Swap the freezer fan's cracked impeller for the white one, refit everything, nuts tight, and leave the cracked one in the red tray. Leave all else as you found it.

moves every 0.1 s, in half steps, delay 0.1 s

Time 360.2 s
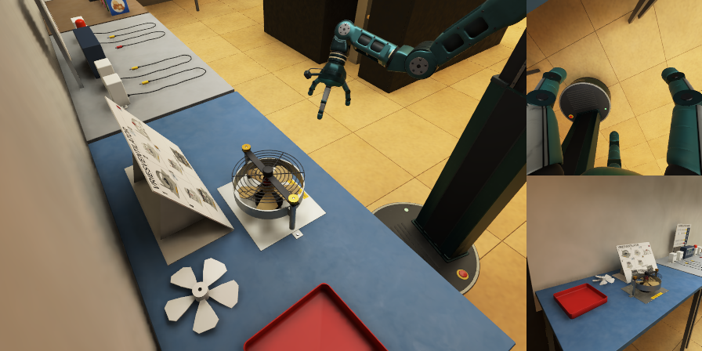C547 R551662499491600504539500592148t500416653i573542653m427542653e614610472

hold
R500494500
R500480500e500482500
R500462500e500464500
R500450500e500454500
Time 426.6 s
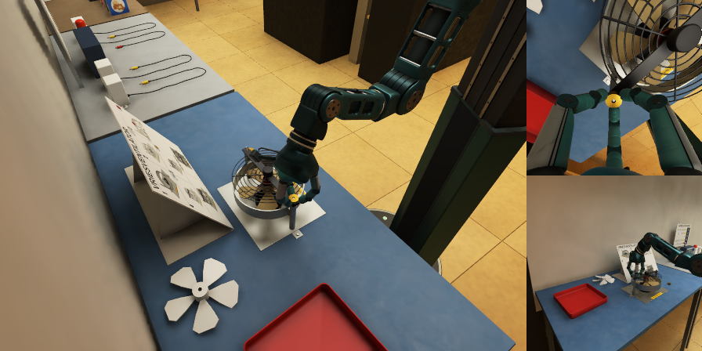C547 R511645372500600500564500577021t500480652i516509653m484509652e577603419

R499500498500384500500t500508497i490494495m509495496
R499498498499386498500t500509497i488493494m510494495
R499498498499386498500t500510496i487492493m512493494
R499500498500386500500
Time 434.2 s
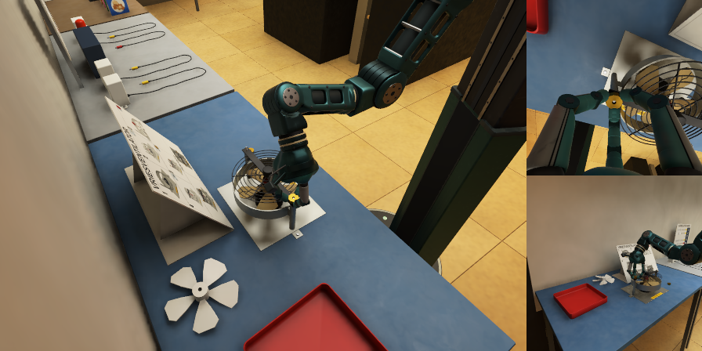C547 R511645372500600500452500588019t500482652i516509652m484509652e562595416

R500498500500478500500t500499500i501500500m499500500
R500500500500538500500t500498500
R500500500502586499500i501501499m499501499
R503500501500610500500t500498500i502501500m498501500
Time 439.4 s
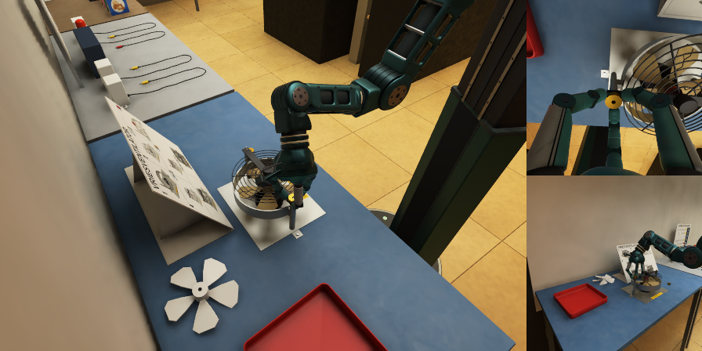C547 R511645372500600501499499600028t500477652i519511652m481511652e567599418

R501498497500614500500i496498500m504498500
R499500498501606502500
R499500498499570503500t500504500i496498500m504498500
R500500500499522503500t500499500i496498500m500500501
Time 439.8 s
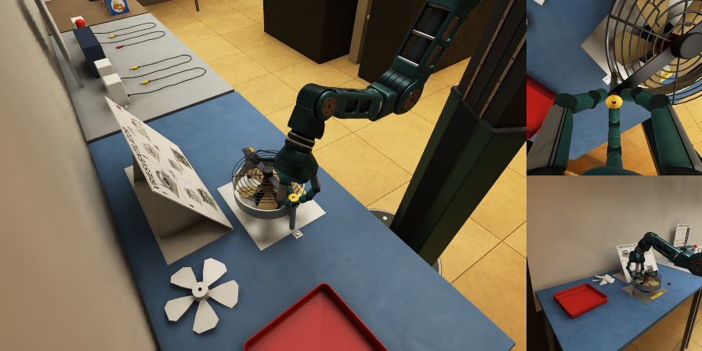C547 R511644372501600500568499573023t500479652i517510652m483510652e576603419

R500500500500462500500t500501500i497498499m502499499
R501500502502414499500t500504498i493496496m507496496
R500500500500390500500t500509497i489494494m511493494
R497500499500386500500t500510495i487493492m513493493
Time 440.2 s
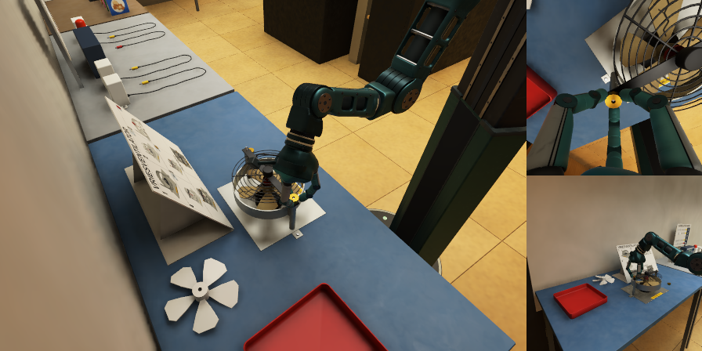C547 R511644372500600501540499592021t500479652i515509652m484509652e575602419

R499500498500386500500i488493493m511493494
R499498498499386498500
R498498496499386498500
R500498496499394498500t500507497i491495495m508495496
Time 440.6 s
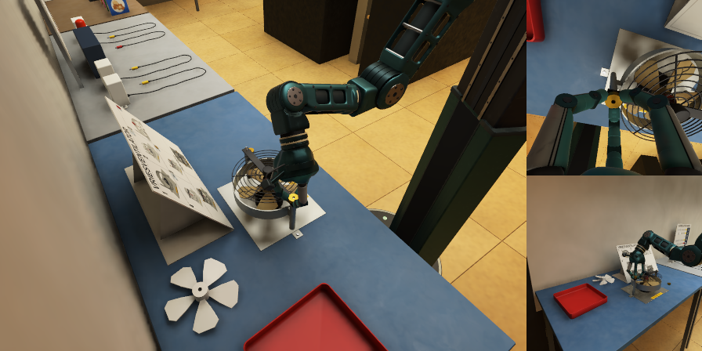C547 R511645372500600501462499592019t500480651i515509652m485509651e565597417

R501498497499430498500t500502499i497498499m503498499
R501498497500478500500t500499500i501500500m499500500
R501498497500538500500t500498500i501501500
R502500499500586500500t500498500i502501500m499501500
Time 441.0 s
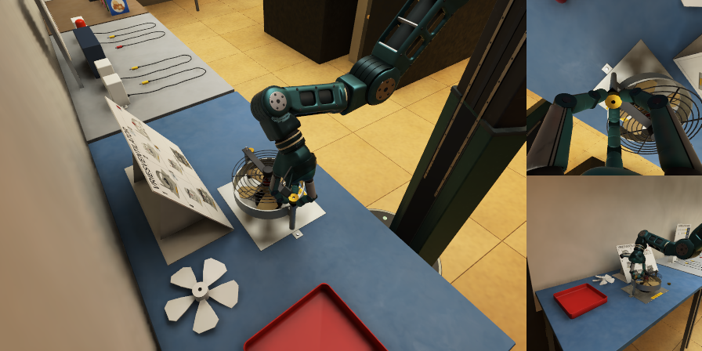C547 R511644372500600500430500572022t500479652i516509652m483510652e558592413

R502500499500610500500t500498500i502501500m499500499
R503500501500614500500t500498500i503502500m498501499
R503500501500614500500t500499500
R500502500501614502500t500501501i498499500m501499501
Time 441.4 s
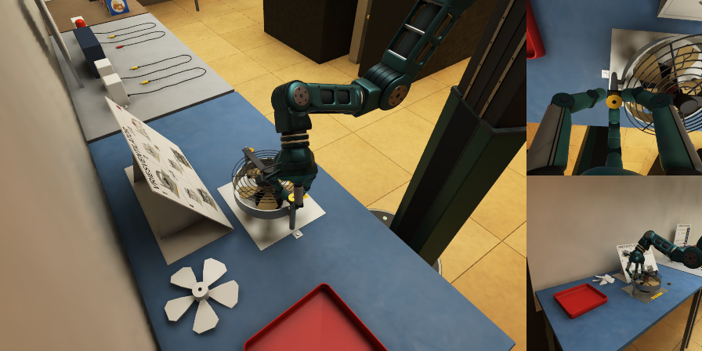C547 R511644372501600500499500600027t500477652i519511652m482511651e567599418

R500500500501612502500t500503501
R500500500501606502500t500503501
R499500498499570503500t500505500i496498500m504498500
R499500498501530502500t500505500i496498500m504497500
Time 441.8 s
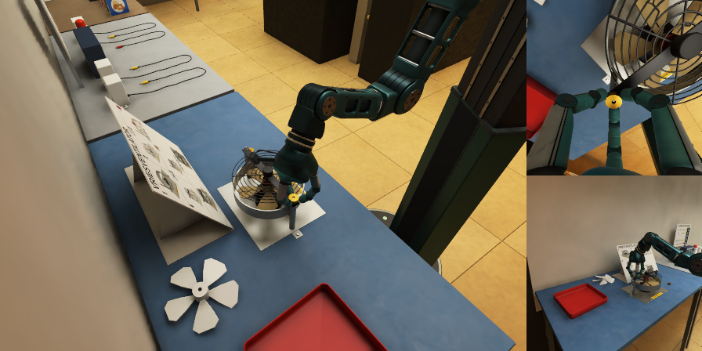C547 R511644372501600500568500573024t500479653i517510652m483510653e576603419

Rt500506500i501500500m501500500
R500500500500500500500t500503499i496498498m505497498
Rt500507496i490495495m510494494
Rt500510494i485491492m515491491
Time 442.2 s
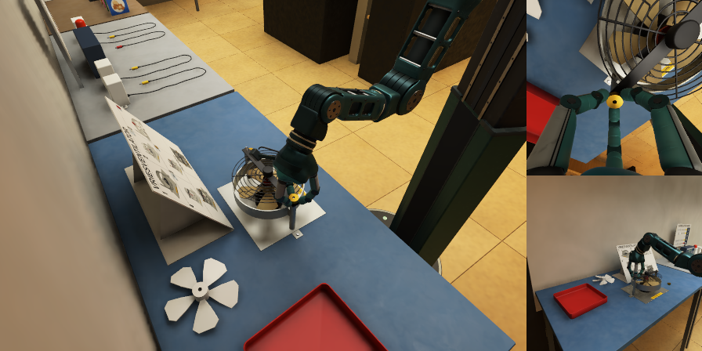C547 R511644372500600500573500569022t500482653i517510653m483510653e577603418

R501500502500492500500
R501500502500454500500
R501500502502414499500m514493493
R498500501500392500500m513493493
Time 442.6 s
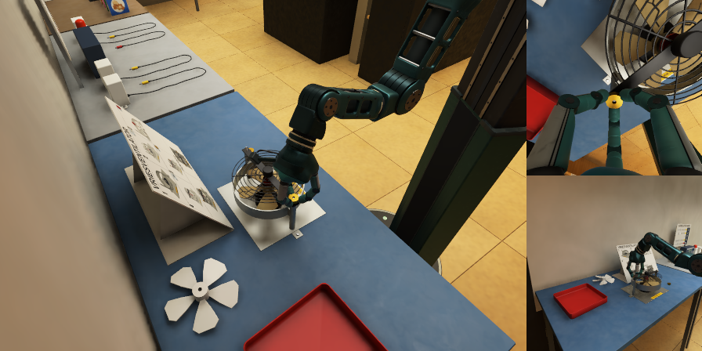C547 R511645372500600500557500582020t500482652i516509652m484509652e577603419

R498498501499388498500
R498498501499386498500
R500500500500386500500
R500498500500386500500
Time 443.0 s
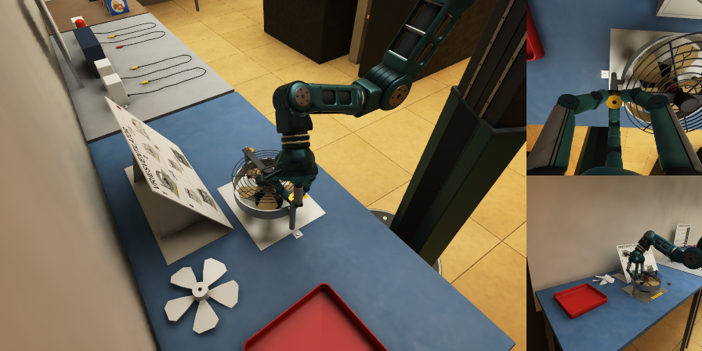C547 R511645372500600501481499598019t500482652i516509652m484509652e568599418

R500498500499394498500t500508497i490494495m510495495
R500498500501430497500t500503499i496498499m504498499
R499498498501478497500t500499500i501500500m499500500
R500500500500538500500t500499500
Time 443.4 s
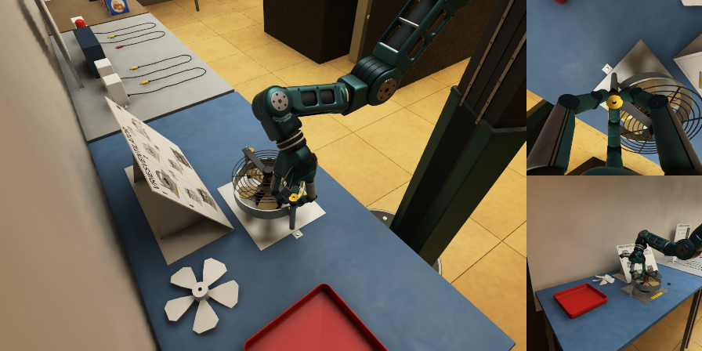C547 R511644372500600500428500570021t500482652i516509652m483510653e558592413

R500500500500584500500t500498499i502501499m499501499
R501500502500608500500t500498500i502501500m499501500
R500500500500614500500t500495500i505503500m496502500
R502502499500614500500m496502500
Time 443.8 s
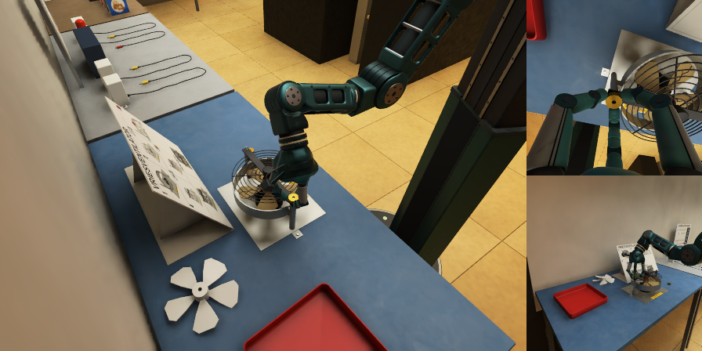C547 R511644372500600501479499598025t500479652i518510652m482510652e564597417

R502500499498614501500t500503500i498499500m503499500
R501500502499614503500
R502500499501606502500
R501500497501568502500t500505500i496498500m504497500
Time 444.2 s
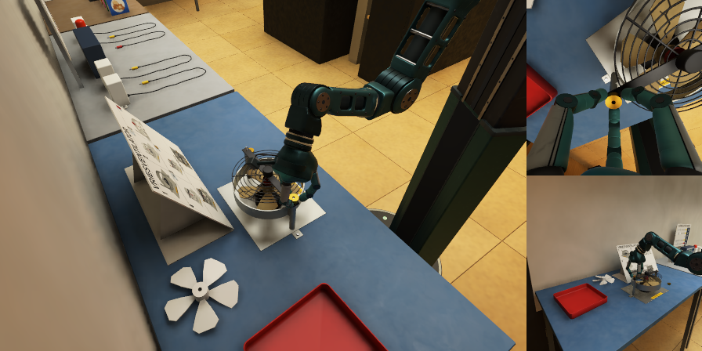C547 R511644372500600500556500583024t500480653i518510652m482510653e575602419

R499500498501522502500t500501500i496498500m501500500
R501500502500462500500t500502499i498499499m503498499
R501500502500414500500t500505497i492496496m508495496
R498500501500390500500t500511495i488493493m513493493
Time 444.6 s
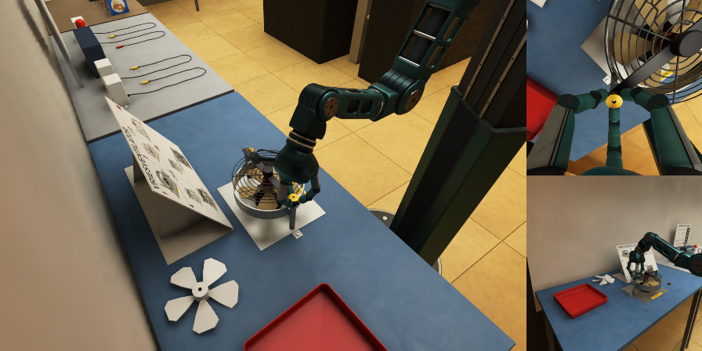C547 R511644372500600500557500582022t500480653i517510653m484509653e577603419

R497500499500386500500t500512495i487493493m513493493
R499500498499386498500
R499498498499386498500t500511495
R499498498499386498500
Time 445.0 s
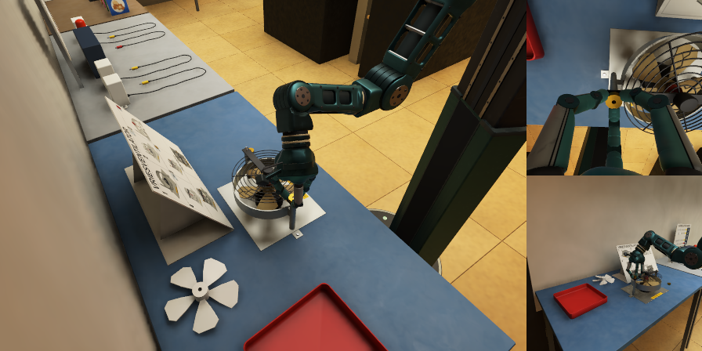C547 R511644372499600500481499598019t500481652i516509652m485509652e568599418

R499500498499394498500t500508496i491495495m509495495
R501498497499430498500t500503499i497498499m503498499
R501498497502478499500t500499500i501500500m499500500
R502500499502538499500t500499500i501501500
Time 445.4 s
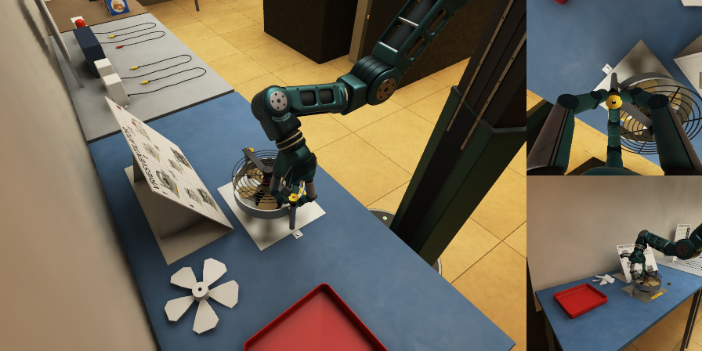C547 R511644372500600499428500570021t500481652i516509652m484509652e558592413

R502500499502586499500t500498500i502501500m499501500
R503500501500610500500t500498500i502501500m499501499
R500500500501614502500t500495500i504502500m496502499
R500500500501614502500i504502500m496503500
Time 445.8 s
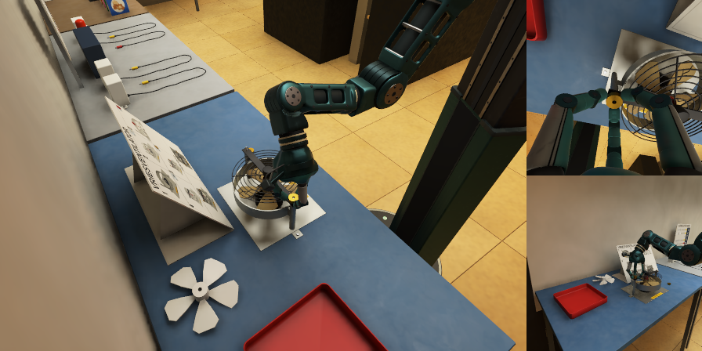C547 R511644372501600500479500598025t500478653i518511652m482510652e564597417

R500500500499612503500t500504500i498499501m502499501
R500500500499612503500t500505500m503498501
R502500499500606500500t500505500
R502500499500570500500t500501500i495497500m505497500
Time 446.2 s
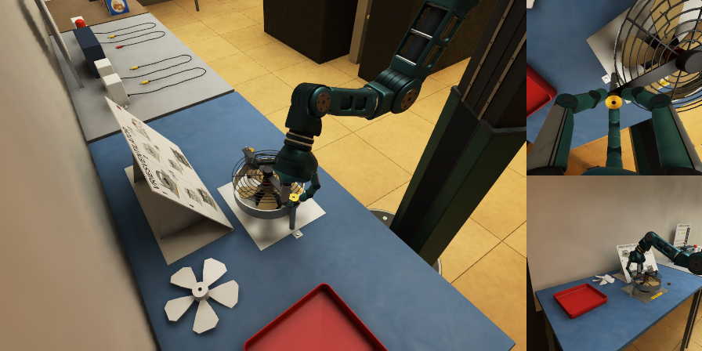C547 R511644372500600500555500583024t500480653i518510653m482510653e575602419

R502500499501530502500i495497500m505497500
R500500500t500502499i498499499m502499499
R500500500500500500500t500506497i493496496m506496496
Rt500510496i488493493m511493493
